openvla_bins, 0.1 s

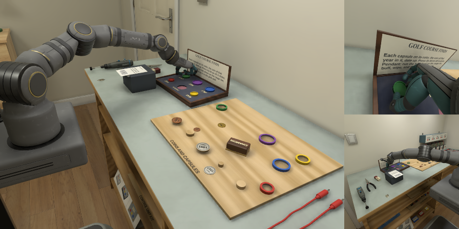R 66 -178 1172, 9 58 81, 98 10 -18, 22, tips 14 15 91, 14 63 91, 5 36 62. Base. Camera 456, 0 -87 -50

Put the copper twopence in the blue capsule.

126 133 113 128 132 130 88 128 128 128 128 128 128 128 128 128 128 128 128
